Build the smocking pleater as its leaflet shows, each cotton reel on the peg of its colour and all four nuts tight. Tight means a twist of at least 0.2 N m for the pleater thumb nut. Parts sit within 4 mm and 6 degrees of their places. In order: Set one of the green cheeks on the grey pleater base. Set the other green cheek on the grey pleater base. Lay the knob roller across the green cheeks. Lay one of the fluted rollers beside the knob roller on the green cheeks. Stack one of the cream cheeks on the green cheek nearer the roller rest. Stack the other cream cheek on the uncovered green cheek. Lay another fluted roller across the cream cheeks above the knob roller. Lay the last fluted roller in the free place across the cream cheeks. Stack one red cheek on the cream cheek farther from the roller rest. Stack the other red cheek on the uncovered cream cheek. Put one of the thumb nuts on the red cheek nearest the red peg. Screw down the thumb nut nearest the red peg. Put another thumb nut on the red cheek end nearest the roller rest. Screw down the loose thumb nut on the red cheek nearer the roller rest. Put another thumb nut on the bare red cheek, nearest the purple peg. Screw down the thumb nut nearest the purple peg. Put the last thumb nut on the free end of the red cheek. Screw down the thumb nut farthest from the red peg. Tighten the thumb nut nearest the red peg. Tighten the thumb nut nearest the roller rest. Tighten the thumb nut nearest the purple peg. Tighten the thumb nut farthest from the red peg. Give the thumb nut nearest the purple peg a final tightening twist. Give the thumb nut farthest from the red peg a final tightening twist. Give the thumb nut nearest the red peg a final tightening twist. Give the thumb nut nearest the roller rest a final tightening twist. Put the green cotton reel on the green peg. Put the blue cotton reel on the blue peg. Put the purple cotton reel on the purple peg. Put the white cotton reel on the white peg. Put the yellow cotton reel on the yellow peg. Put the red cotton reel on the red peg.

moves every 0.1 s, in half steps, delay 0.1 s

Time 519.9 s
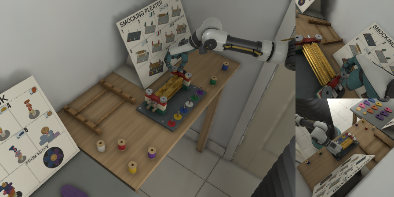C545 R533672467495600501402495521018t514529624i525561626m507563626r490543556l478542551e633625430

R501496496501506501500
hold
hold
hold
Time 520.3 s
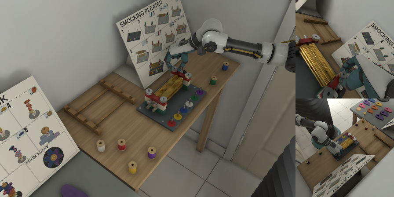C545 R533672467495600502403494525018t515529624i525561626m507563626r490543556l478542551e633626429

R500496497500506500500
R500496497500512500500
R500496497500516500500
R500496497500516500500
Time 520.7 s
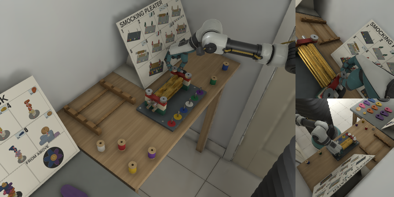C545 R533672467495600502405495530017t518530624i525560626m507563626r490543556l478542551e633626429

Rt501523491i497488495
Rt493515494m499485493
R507496501500502500500t490506497i499493497m499489495
R510494502t490505498
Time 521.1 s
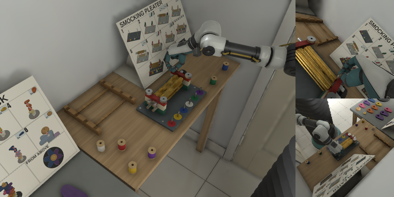C545 R532672466495600502407495535000t527545619i523555624m506560625r490543556l478542551e632627427

hold
Rt491504498i499495498
R503496497500500500500t491503499m500490496
hold
Rt491506498i498494498m500488495
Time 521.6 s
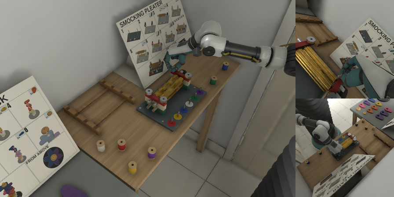C545 R532672466494600501407494536000t526545619i523554623m505561625r490543556l478542551e632628427

hold
R501496499500500500500
hold
hold
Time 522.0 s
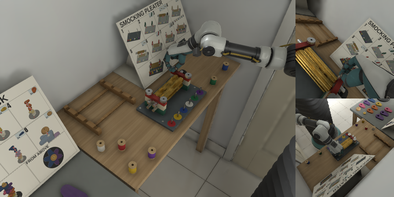C545 R531672466494600501407494536000t525545620i522553623m505560625r490543556l478542551e631628426

Rt493505497i499496498
Ri500496499m500488495
R501496499500500500500i500497499
Rt494504497
R504496499i499498499
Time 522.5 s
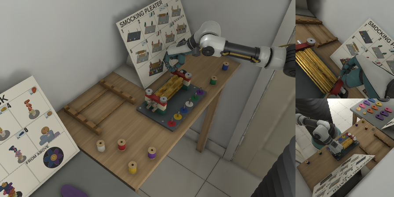C545 R530672466493600500407494536000t523544619i522553623m506558625r490543556l478542551e631628426

Rt495504497
Rt495504497i499498499
Rt495500499i500501500m500494497r500500501l500499501
Rt493488502i501511502m500503499r500499504
Rt493477505i502519503m500512501r500498508l501497505
Rt493476505i502518502m500514501r500499505l501498505
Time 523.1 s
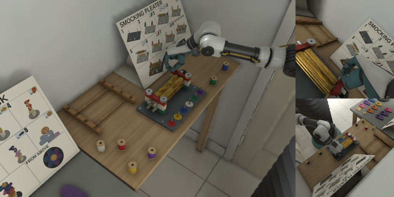C545 R530672465493600500407493536000t522543618i522557624m506558624r490542557l478541552e631628426

Rt492476505i501510500
Rt493485502i500502499r500500502l500500502
Rt498497501m500501500l500500502
Rt501503501i500499500r500500502
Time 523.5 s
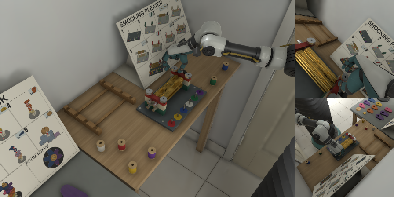C545 R531672466493600500407494536040t514517623i524574626m506572625r490541563l479539557e631628426

Rt502506500i500499500r500500502l501500502
hold
Ri500499500r500499501
Rt500501500
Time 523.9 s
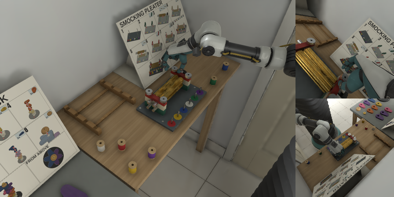C545 R531672466493600500407494536035t515521624i524572626m506572625r490540566l479539559e631628426

Ri500499500
R503492500501500499500
R508476503503500497500
R514462506503496497500
R513456504503486497500
R507458501500476497500i500498500m500499500
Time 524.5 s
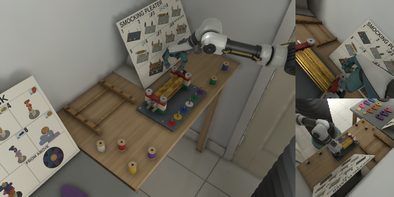C545 R532669467495600502407495535035t515522624i524572626m506572625r490540566l479539559e632627428

R504468501500464497500t500505500i500496499m500497499r500500499l500500499
R503480503499458496500t500500501i500499500m500499500r500500501l500500501
R503488503500454494500t500500501i500501500r500500501l500500501
R504492501500454494500
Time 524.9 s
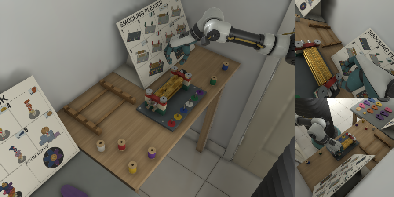C545 R534663467497600501401497514030t515524624i524569625m506570625r490540566l479539559e633621435

R504496501500452497500
R506500500500454497500
R506502503501458496500
R504504501501462496500
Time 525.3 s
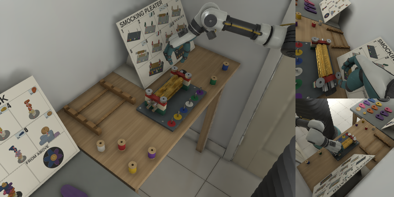C545 R534663468500600501402500482033t515523625i524571626m506570625r490540567l479539560e629617438

R503508500501470499500
R503510497501478499500
R504510499
R503508497500496500500
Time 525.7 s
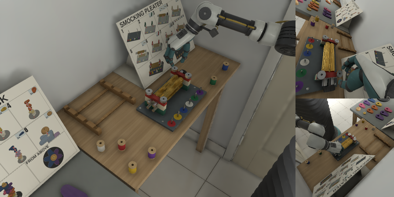C545 R535665469501600502408502461033t515523625i524571626m506570625r490540567l479539560e624615438

hold
hold
R501496499
hold
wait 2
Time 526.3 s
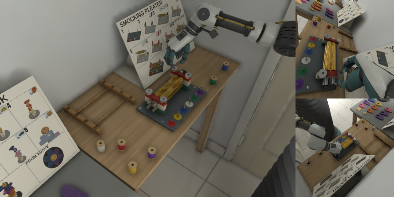C545 R535667469501600502409502460033t515523625i524571626m506570625r490540567l479539560e623615438

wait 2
R494508494497500506500
R490518493493500513500
R493524493
R499522496
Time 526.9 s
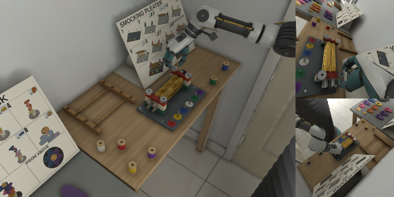C545 R533669468496600498409496460033t515523625i524571626m506570625r490540567l479539560e623615437

R501512496
R501502496
hold
Rt500508500i500494500m500494500
Rt500505499i500497500m500498500r500500499
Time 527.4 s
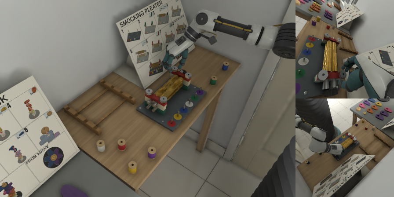C545 R533672468496600498409495460033t515523625i524571626m506570625r490540567l479539560e622616436

R501496499t501516496i499492498m500493498r500500498l500500498
Rt500501500i500494500m500495500r500500499l500500499
Rt500498500i500501500
Rt501506498i500498499m500498499
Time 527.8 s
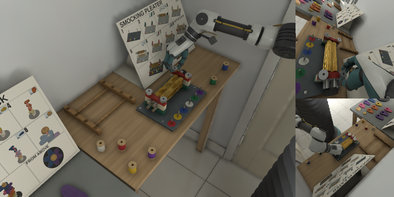C545 R533672468496600498409496460021t515529624i524565625m506565625r490540565l479539559e622616436

Rt502522493i499492497m500493496r500501498l500501498
Rt503532487i498486495m500489494r500500497l501500497
Rt502524491i498489497m500491496r500500497l501501497
Rt503526490i498488496m499490495r500500497l501501498
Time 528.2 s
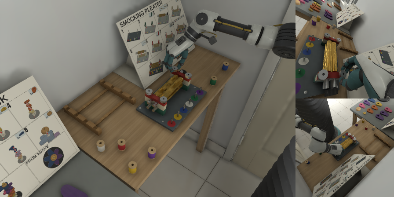C545 R533672468496600498409496460018t515531624i524565625m506563624r490541564l479539557e622616436

Rr500500497l500501498
Rt503529488i498486495m499488494l500500498
Rt504532486i497484495m500487494r500500497l500500498
Rl500501498
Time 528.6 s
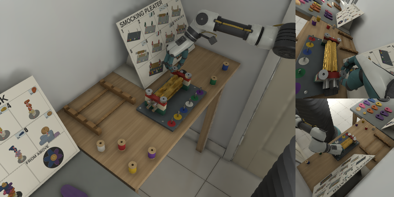C545 R533672468496600498409496460018t515531624i524564625m506563624r490540560l479540554e622616436

R500494497499504501500r500501497l500501498
R500494497499512501500l500501498
R500494497501520501500
R500494497501524501500t504533485r499501499
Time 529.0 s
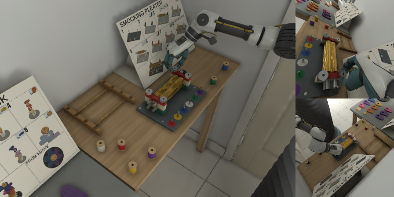C545 R533672468496600498407495464018t514531624i523564625m506563624r490541557l478541551e623616437

R500494497501524501500
R500494497500524500500
R499496499500524500500t508532485m499485493r500502499
R499496499501524501500
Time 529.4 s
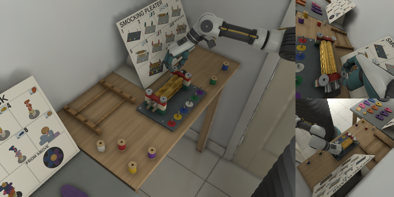C545 R533672467495600499402495479018t511531623i523564625m506564624r490542556l478542551e628619436

R499494499501518501500
Rt511532485
R499494499500504500500
hold
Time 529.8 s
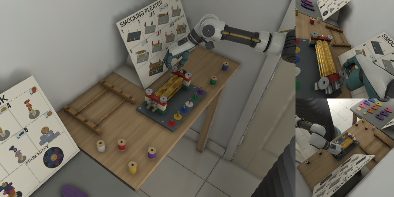C545 R533672468495600500401495489017t512532623i524564625m506562624r490543556l478542551e630620435

Rt510532486i498484494m500488495
R500494494500502500500
R500496494500508500500
R500496494500516500500
R501496493500520500500
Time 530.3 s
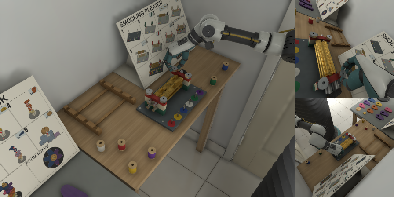C545 R533672468495600500401495491016t512532623i525564625m506562624r490543556l478542551e630621435

R500496492500520500500t511532485m499488494
hold
R500494494500506500500
Rt514532485i496484494
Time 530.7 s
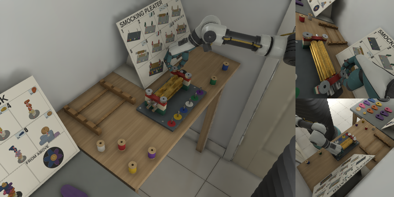C545 R533672468495600500400495503016t511532623i525564625m506562624r490543556l478542551e632622433

hold
hold
R500494494500506500500
R499494493500512500500t515532485
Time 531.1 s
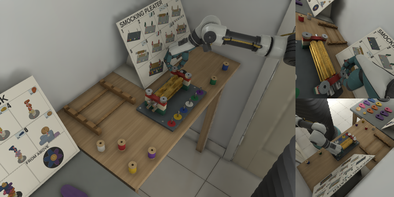C545 R533672468495600500400495503016t511532623i524564625m506562624r490543556l478542551e632622433

R499494493500516500500
R499494493499516501500
Rt516533485
R499494493501506501500
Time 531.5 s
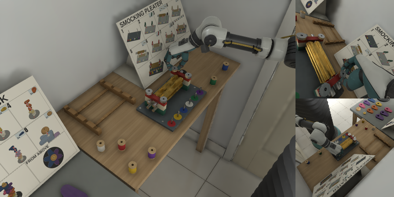C545 R533672468495600501401495512016t511532623i524564625m506562624r490543556l478542551e632624432

hold
R499494493500502500500t517533484i497482493
hold
hold
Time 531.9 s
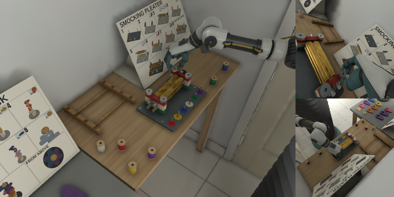C545 R533672468495600501401495513016t511532623i524564625m506562624r490543556l478542551e633624432

R500496497500500500500t518533484
hold
hold
Rt516532484i497480492m499492497
Ri497479492m500497499
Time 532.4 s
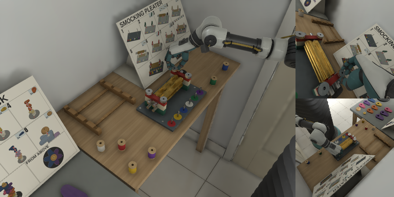C545 R534672469495600502401495513013t515533623i524566625m506556621r490543556l478542551e633624432

Rm500499500
Rm500501501
Rt509520493i498486496
Rt502503499i500498499m500499499
Rt500498500i501502500m500501499
Rt501497500i501504500m500503500
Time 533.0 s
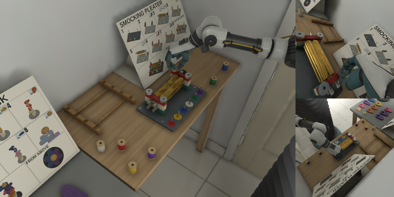C545 R534672469495600502401495513014t515532623i523567625m505555621r490543556l478542551e633624432

Rt502492500i500507500m500509501r500499501l500499501
Rt502492500i500505500m501514503r500499502
Rt501492501i500501500m502516504r500498506l501498505
R503498497t499497501i500498500m501510503r500499504l501499504
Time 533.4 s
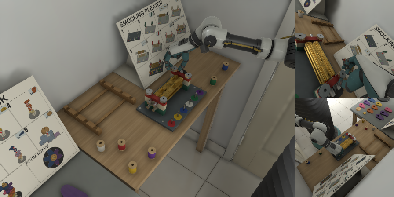C545 R533672468495600501401495513029t516524623i524573625m505564622r490542557l478541552e632624432

Rt499500501m500503501r500499507l501498504
Rm500498500r500499505l501499503
Rr500499503
Rr500500502l500500502
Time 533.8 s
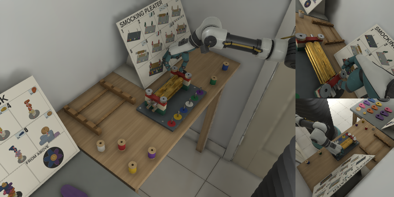C545 R533672468495600501401495513035t515522624i524571625m506572625r490541564l479538557e633624432

Rr500500501
hold
R500482497500502500500l500501501
R500466494
R495454477500492500500
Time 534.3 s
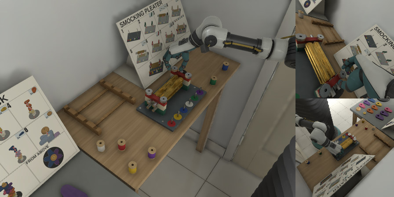C545 R533671468495600501401495514034t515522625i524571625m506571625r490540566l479539559e633624432

R489454455500480500500t500501500
R481462429499466499500
R475474412500458497500
R473486404500452497500
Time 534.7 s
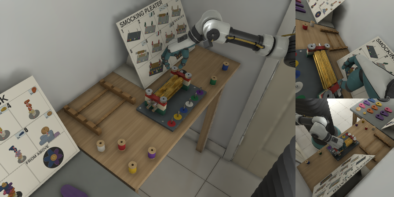C545 R531663458496600500400496498033t515523625i524571625m506571625r490540566l478539560e632623433

R473492404500452497500
R473496404500452497500
R473498404500452497500
R474500408500456497500
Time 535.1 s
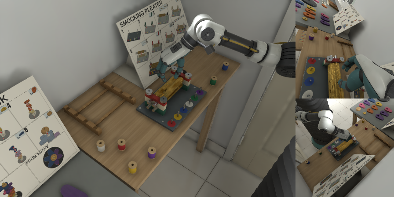C545 R525662439498600500406498466033t515523625i524571625m506571625r490540566l478539560e624626425

R477502413500458497500
R482506431500466497500
R486510449501476499500
R492512469500486500500
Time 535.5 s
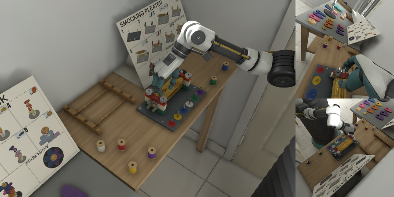C545 R520664424500600500419500442033t515523625i524571625m506571625r490540566l478539560e613628415

R497510483500492500500
hold
R503500497
hold
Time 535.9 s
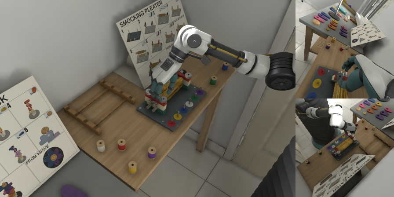C545 R520666421500600500422500438033t515523625i524571625m506571625r490540566l478539560e611628412

hold
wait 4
R503510503497500506500
R504524504494500508500
R504530504496500507500
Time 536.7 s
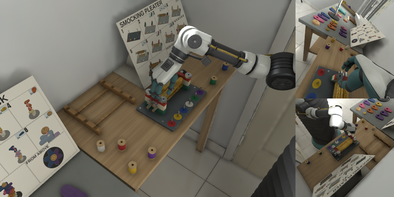C545 R520668421498600499422497438033t515523625i524571625m506571625r490540566l478539560e611628412

R503522500
R501512499
hold
hold
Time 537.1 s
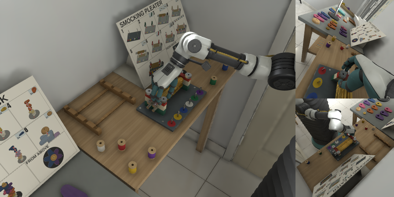C545 R520672422496600497422495438033t515523625i524571625m506571625r490540566l478539560e613629413

Rt500506500i500495500m500495500
Rt500512500i500489500m500489500
Rt500508500i500491500m500492500
Rt500508498i499498499m500498499r500500499l500500499
Rt502521492i498492496m499495496r500500497l500500497
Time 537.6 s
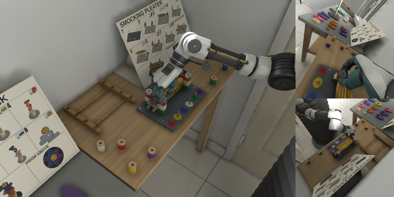C545 R520672422496600497422495438021t515528625i524565626m506564625r490540566l478539560e613629413

Rt504533485i498486494m499488493l501500497
Rt504533485i498484494m499487494r500500497
Rt504533485i497481494m500486494r500500497l501501498
Rl501501498
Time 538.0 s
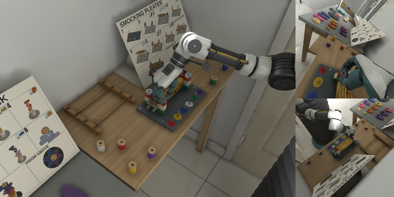C545 R520673422496600497422495438018t515532624i524566625m506563624r490540563l479539557e614629413

Rr500500497l500500498
Rl500500498
Rm499487495r500501497l500500498
R500494494499504501500
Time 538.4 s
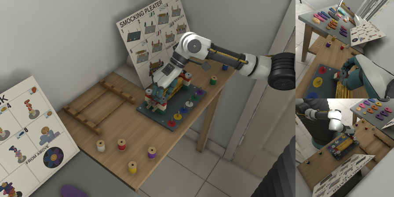C545 R520672422496600497422495438017t513532624i523565625m506562624r490540559l479540554e613629413

R500494494499512501500t507532485r500501498l500501498
R500496494500520500500
R500496494500522500500t508533485r499501499
R500494494500524500500
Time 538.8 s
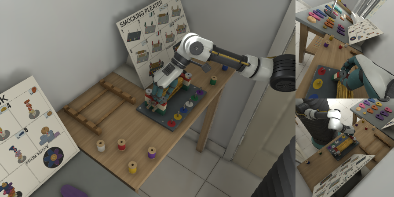C545 R520672422496600497417495445016t511532623i523564625m506562624r490541557l478541552e615630412

R500494494499524501500
R500496494501524501500t512533485r500501499l500501499
R501496496501524501500
R501494496500520500500
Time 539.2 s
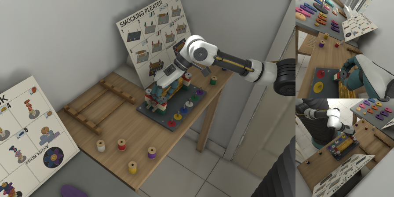C545 R520672421495600498409495458016t509532623i524564625m506563624r490542556l478542551e618632410

Rt515533485
hold
hold
R499496496500512500500t516533485r500501500
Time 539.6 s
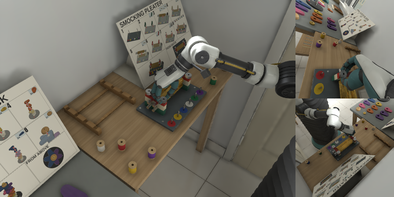C545 R520672421495600498407495464017t509532623i524564625m506563625r490543556l478542551e619634408

R499496496500520500500
R499496496501518501500
hold
hold
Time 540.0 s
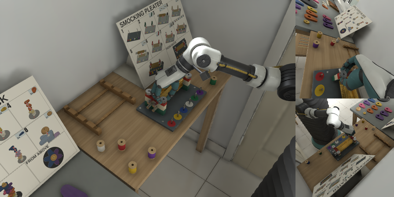C545 R520672421495600499404495473017t512531624i524563625m506564625r490543556l478542551e620635406

hold
R500496497499512501500
R499496496499520501500t514533485m500485493
R499496496500518500500
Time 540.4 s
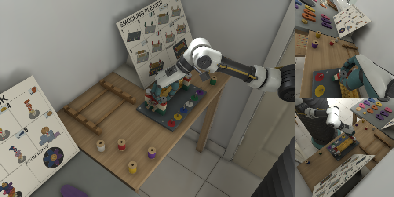C545 R520672421494600499403494477017t513531624i524563625m506564625r490543556l478542551e621635406

hold
hold
hold
Rt507518494i498492497m499492497
Rt499500500i500499500m500499500
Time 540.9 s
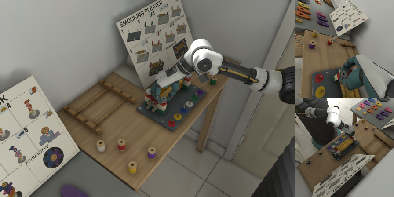C545 R520672421495600499402495481018t514531624i524563625m507564625r490543556l478542551e621636404

Rt500498500i500502500m500502500
Rt500497500i500505500m500504500
Rt502493500i500509500m500508500r500499502l500499501
Rt503493499i500507500m500506500r500500504l501497503
